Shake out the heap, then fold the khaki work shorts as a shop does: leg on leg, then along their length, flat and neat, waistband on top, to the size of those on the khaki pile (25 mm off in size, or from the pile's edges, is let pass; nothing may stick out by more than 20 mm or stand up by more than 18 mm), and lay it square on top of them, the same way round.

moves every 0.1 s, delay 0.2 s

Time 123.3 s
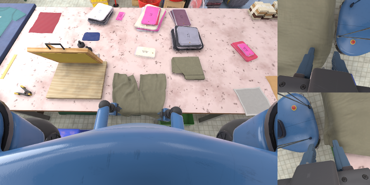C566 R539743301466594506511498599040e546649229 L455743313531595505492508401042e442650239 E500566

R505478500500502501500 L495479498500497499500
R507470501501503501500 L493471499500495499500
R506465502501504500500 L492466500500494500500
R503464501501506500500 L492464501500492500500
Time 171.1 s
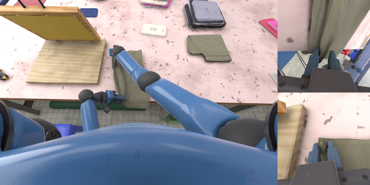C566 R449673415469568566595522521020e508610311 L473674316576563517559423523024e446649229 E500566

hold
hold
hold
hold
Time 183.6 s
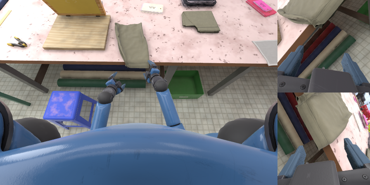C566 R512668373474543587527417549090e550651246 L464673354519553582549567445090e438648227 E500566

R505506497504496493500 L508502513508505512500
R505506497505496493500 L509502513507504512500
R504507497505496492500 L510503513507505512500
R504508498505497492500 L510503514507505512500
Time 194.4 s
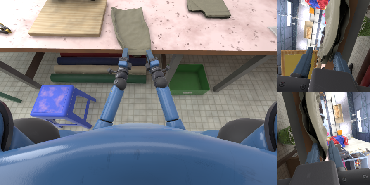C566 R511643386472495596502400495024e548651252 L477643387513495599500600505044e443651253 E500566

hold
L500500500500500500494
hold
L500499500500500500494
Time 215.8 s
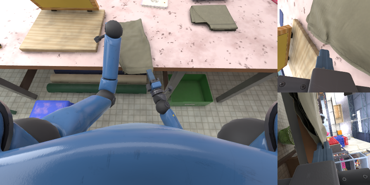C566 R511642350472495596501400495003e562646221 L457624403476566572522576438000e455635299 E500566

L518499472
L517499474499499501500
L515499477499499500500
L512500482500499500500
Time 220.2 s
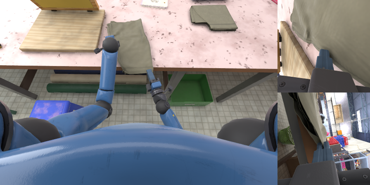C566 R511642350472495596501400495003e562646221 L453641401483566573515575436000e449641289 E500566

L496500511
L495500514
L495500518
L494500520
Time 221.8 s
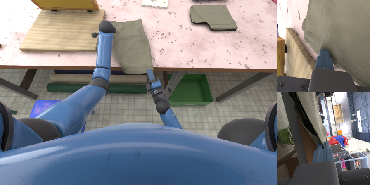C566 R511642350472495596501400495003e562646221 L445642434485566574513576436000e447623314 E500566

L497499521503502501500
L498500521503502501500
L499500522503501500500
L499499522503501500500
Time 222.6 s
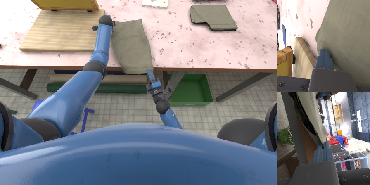C566 R511642350472495596501400495003e562646221 L443642453487560579510580441000e446607326 E500566

hold
hold
L500500500
hold
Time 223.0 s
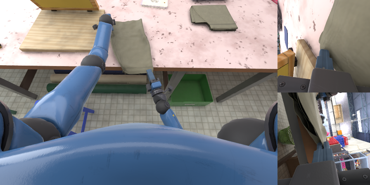C566 R511642350472495596501400495003e562646221 L443642455487559580510581442000e446603328 E500566

L500500500
hold
L500499500
L500494499
L500488498
L501482495
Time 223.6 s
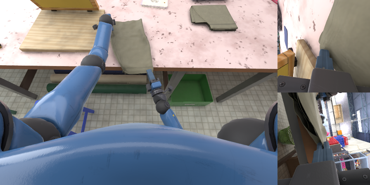C566 R511642350472495596501400495003e562646221 L443642455487559580510581442000e446603328 E500566

L503477492
L507477488500503500500
L512480484501506500500
L520482481501507500500
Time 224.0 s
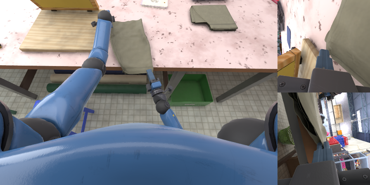C566 R511642350472495596501400495003e562646221 L444634452488559580510581442000e446608325 E500566

L527484479501508501500
L530488477501508501500
L531493477501508500500
L530497478501508500500
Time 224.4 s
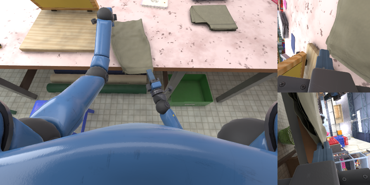C566 R511642350472495596501400495003e562646221 L454626443496558582502582442000e449618319 E500566

L528499479501509500500
L528500479501509499500
L527500479501508499500
L526500481501508500500
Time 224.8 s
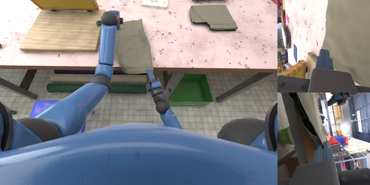C566 R511642350472495596501400495003e562646221 L467625433507556582495583444000e452625312 E500566

L523500484501507500500
L518500488501505500500
L512500491501504500500
L506499495
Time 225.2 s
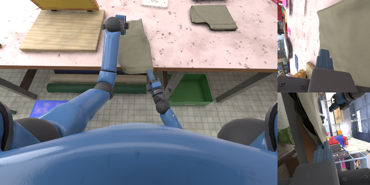C566 R511642350472495596501400495003e562646221 L477625425516555582489584446000e454629307 E500566

hold
hold
hold
L503500498499501500500
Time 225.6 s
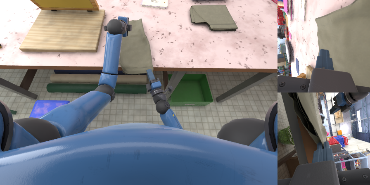C566 R511642350472495596501400495003e562646221 L480625423518554582488584447000e454630306 E500566

L506500494499502500500
L511500490498504501500
L514500487498506501500
L517500484498507501500
L518501482497508501500
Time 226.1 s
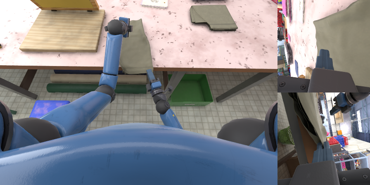C566 R511642350472495596501400495003e562646221 L483625420522556580485583446000e455630305 E500566

L518501481496508502500
L518501481496508502500
L518501481497508501500
L517501481497508501500
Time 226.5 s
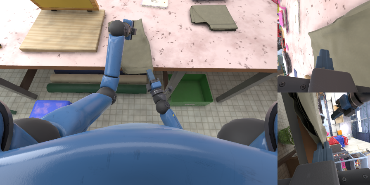C566 R511642350472495596501400495003e562646221 L491625412529561574476580444000e456632303 E500566

L516502481497508501500
L516502481497508501500
L515503482496508502500
L514503481497508502500
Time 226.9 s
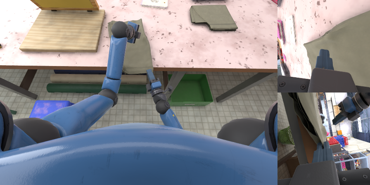C566 R511642350472495596501400495003e562646221 L499626403537564567468577444000e458633300 E500566

L514503481498506501500
L514503480498504500500
L514504478
L514506477
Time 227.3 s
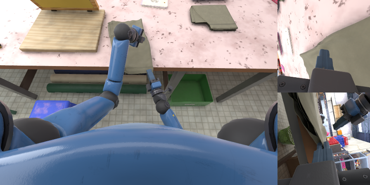C566 R511642350472495596501400495003e562646221 L504627396542567561461574445000e459634299 E500566

L513508479
L511510481
L508512485
L506515489
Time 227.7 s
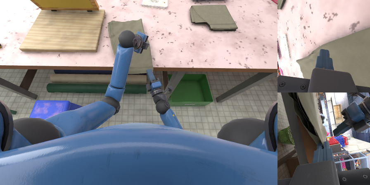C566 R511642350472495596501400495003e562646221 L510630386543568560460573445000e460638292 E500566

L504520493
L503523497
L501518504
L501508511
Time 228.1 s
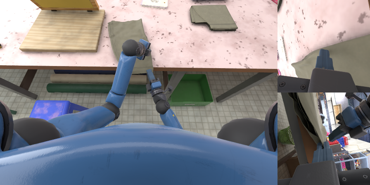C566 R511642350472495596501400495003e562646221 L513638381543568560461573445000e459642285 E500566

L500503519500499500500
L499502526501496500500
L500501528502492499500
L500499527502488499500
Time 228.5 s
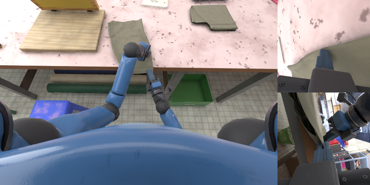C566 R511642350472495596501400495003e562646221 L513642387542568560461573444000e460640289 E500566

L499499525503487499500
L498499524503489499500
L495499524502493499500
L494499523
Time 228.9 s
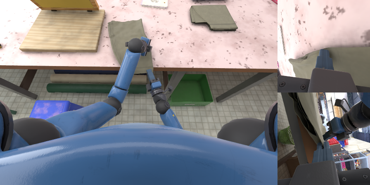C566 R511642350472495596501400495003e562646221 L513642399532565569472576441000e463636293 E500566

L494500520
L495500517
L495499513
L497499509
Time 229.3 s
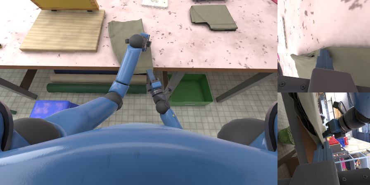C566 R511642350472495596501400495003e562646221 L511642409530564571475577441000e463632299 E500566

hold
L499501501
hold
L500500500
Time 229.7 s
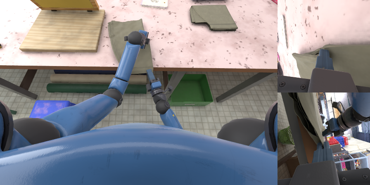C566 R511642350472495596501400495003e562646221 L510642412530564571475577441000e463631301 E500566

L500500501
L499500503
L498500507
L497500511
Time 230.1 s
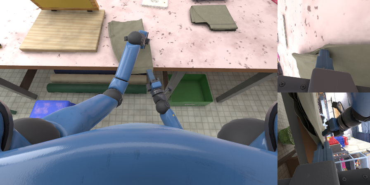C566 R511642350472495596501400495003e562646221 L510642412530564571475577441000e463631301 E500566

L497500514
L496499518
L495500520
L496500520
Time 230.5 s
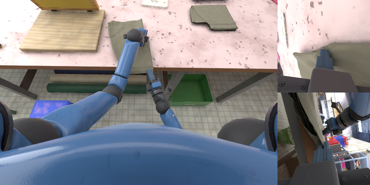C566 R511642350472495596501400495003e562646221 L508642419530564571475577441000e463628306 E500566

L497500520
L497499521
L497499521
L497500521501499500500
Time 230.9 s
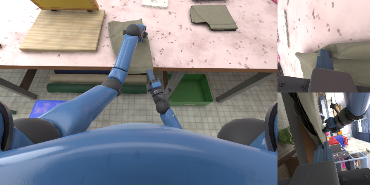C566 R511642350472495596501400495003e562646221 L507642428530564571475577441000e464621312 E500566

L497500521501498500500
L497499521502497499500
L497499521504497499500
L497499521504496499500
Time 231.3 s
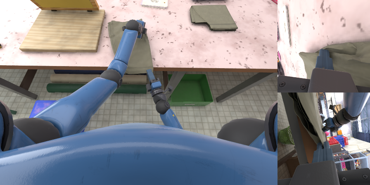C566 R511642350472495596501400495003e562646221 L506642437528563573477578442000e464613319 E500566

L497499521504496499500
L497500519503497499500
L497500517503497499500
L498499513502497499500
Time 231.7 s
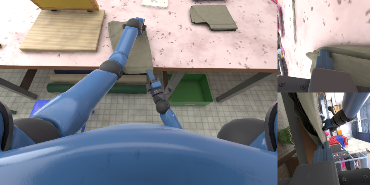C566 R511642350472495596501400495003e562646221 L504643447525558577482581445000e465603325 E500566

L499499508501498499500
L499499504
hold
hold
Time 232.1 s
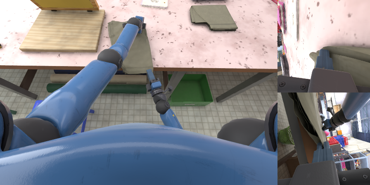C566 R511642350472495596501400495003e562646221 L504642451524556579484583446000e466594329 E500566

hold
L500493499
L500486497
L499480494
L498477492
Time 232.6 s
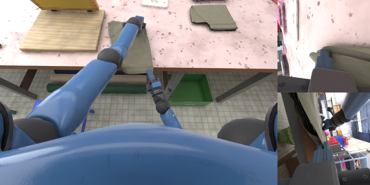C566 R511642350472495596501400495003e562646221 L504640450524556579484583446000e466598328 E500566

L495479488501499500500
L491483484501498500500
L485486480501498500500
L480487477501498500500
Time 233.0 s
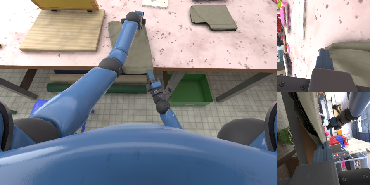C566 R511642350472495596501400495003e562646221 L502632447523556580484583446000e465605324 E500566

L475490474500498500500
L472492472500498500500
L471495471500498500500
L472497473501498500500
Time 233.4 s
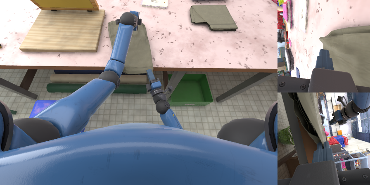C566 R511642350472495596501400495003e562646221 L492626435520555581486583447000e459621314 E500566

L477498479
L483500486500499500500
L491500493
hold
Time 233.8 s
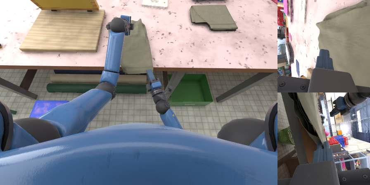C566 R511642350472495596501400495003e562646221 L482625425519554582488584447000e455628307 E500566

hold
hold
L500500494501500499500
L500500487502501499500
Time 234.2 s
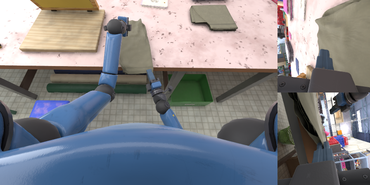C566 R511642350472495596501400495003e562646221 L480625423518554582488584447000e454629306 E500566

L499500479503501499500
L499500472504501499500
L499501466506501499500
L500501462506501499500
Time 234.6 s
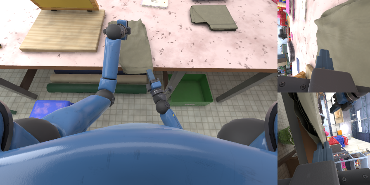C566 R511642350472495596501400495003e562646221 L479625415520550584489586451000e452636298 E500566

L500501460506502499500
L500501460507502498500
L501501461507501498500
L501501461507501498500
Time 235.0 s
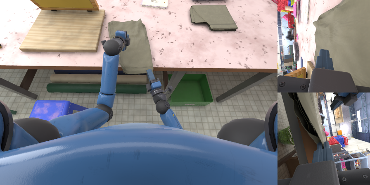C566 R511642350472495596501400495003e562646221 L479625397523541588490591460000e449645280 E500566

L502502461507502498500
L502503461508502498500
L503503461510502497500
L503504461511502497500
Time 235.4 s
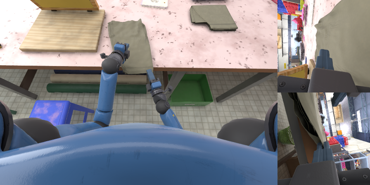C566 R511642350472495596501400495003e562646221 L479626379526531592492595471000e445650260 E500566

L503505461511501497500
L504506461510501497500
L504506460509502497500
L504505460508502498500
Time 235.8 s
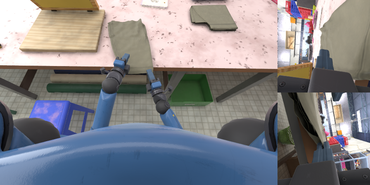C566 R511642350472495596501400495003e562646221 L481629362529514595496599486000e437650237 E500566

L504506461507501498500
L503507464507501498500
L503505477
L502502492
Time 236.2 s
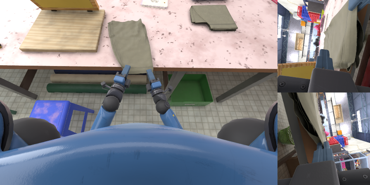C566 R511642350472495596501400495003e562646221 L482631345531502595499600498000e426645220 E500566

L500500500
hold
hold
L501511492501500499540
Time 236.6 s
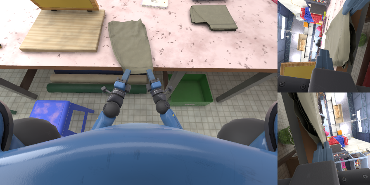C566 R511642350472495596501400495003e562646221 L482632342532502595499600499000e424644219 E500566

L503522484501500499540
L504527486501501500540
L502528494501501500540
L502524500500500500540
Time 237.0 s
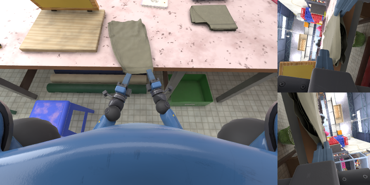C566 R511642350472495596501400495003e562646221 L483640338532500595500600500000e419642216 E500566

L501518503500500500540
L501510503500500500540
L500504501500500500540
L500501500500500500540
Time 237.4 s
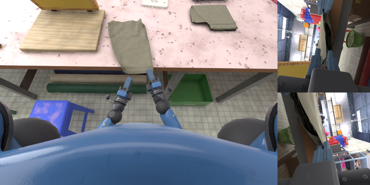C566 R511642350472495596501400495003e562646221 L484648338532500595500600500031e420643217 E500566

L500500500500500500540
hold
hold
hold
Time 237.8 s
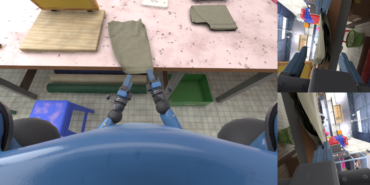C566 R511642350472495596501400495003e562646221 L484648338532500595500600500085e420643217 E500566

L497500503500498500500
L493500507500495500500
L490500512500492500500
L489499516500491500500
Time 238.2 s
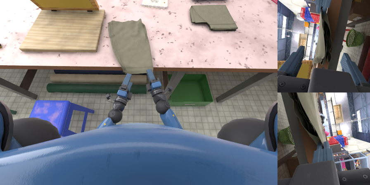C566 R511642350472495596501400495003e562646221 L482648340529500596500600500085e421643218 E500566

L491499520500493500500
L494500523500496500500
L496500522500498500500
L498500520
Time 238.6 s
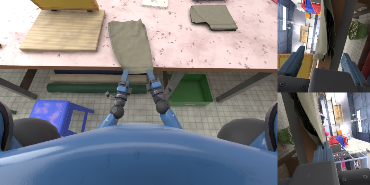C566 R511642350472495596501400495003e562646221 L479648349519500598500600500085e426646223 E500566

L500499515
L501500510
L501500505
hold
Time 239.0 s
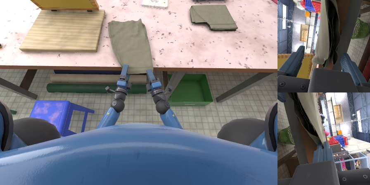C566 R511642350472495596501400495003e562646221 L478648356518500598500600500085e430648227 E500566

hold
L500498500
L500496500
L500494500
L500492499
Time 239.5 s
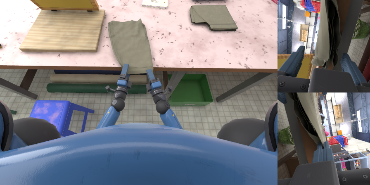C566 R511642350472495596501400495003e562646221 L479648356518500598500600500085e430648228 E500566

L500491499
L499490498
L499490497
L499490496
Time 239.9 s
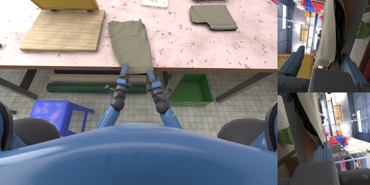C566 R511642350472495596501400495003e562646221 L479644356518500598500600500085e430648227 E500566

L499490496
L499490496
L500490497
L500491498
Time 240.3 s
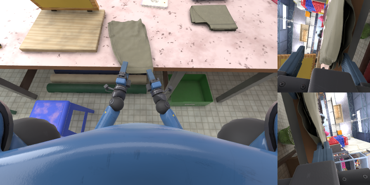C566 R511642350472495596501400495003e562646221 L478640354518500598500600500085e429647226 E500566

L500493499
L500496500
L500497500
hold
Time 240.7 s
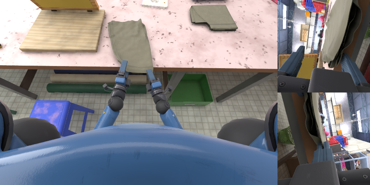C566 R511642350472495596501400495003e562646221 L478636353518500598500600500085e429647226 E500566

hold
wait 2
L500502500500500500460
L500504501500500500460
L500506501500500500460
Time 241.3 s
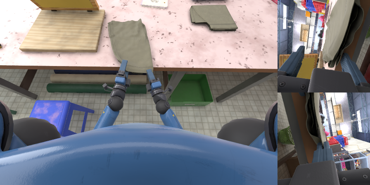C566 R511642350472495596501400495003e562646221 L478636353518500598500600500085e429647226 E500566

L500508500
L500509500500500500460
L500508500500500500460
L500507500500500500460
